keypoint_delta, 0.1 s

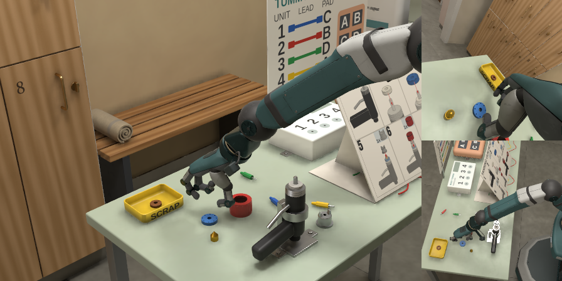R -37 663 1053, 0 100 0, -83 0 56, 29, tips 16 17 107, 16 77 108, 6 44 74. Camera 704, -2 44 90, 100 5 0

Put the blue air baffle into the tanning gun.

R501502500495501502503501497t500500500i500500500m500500500
